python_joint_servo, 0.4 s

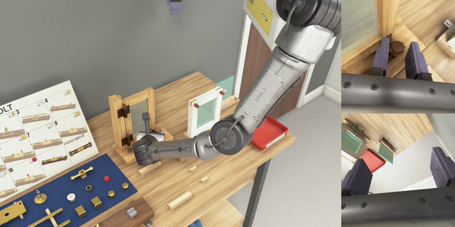R joints 129 -19 140 144 92 41 72, 298 -342 438, 0 0 -100, 0 -100 0, 94. L joints 23 8 -45 49 98 -68 69, 412 -12 70, -26 -88 -41, -96 28 0, 28. Torso joints 651. Camera 461 921 977, -9 -75 -65, -99 12 0
right.servo_j([2.248, -0.337, 2.444, 2.507, 1.605, 0.721, 1.248])
right.gripper.move(0.094)
left.servo_j([0.406, 0.137, -0.784, 0.850, 1.703, -1.194, 1.197])
left.gripper.move(0.028)
torso.move(0.651)

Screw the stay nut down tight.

right.servo_j([2.250, -0.338, 2.443, 2.506, 1.601, 0.721, 1.252])
left.servo_j([0.018, 0.135, -0.516, 1.182, 1.853, -0.704, 1.169])
left.gripper.move(0.000)
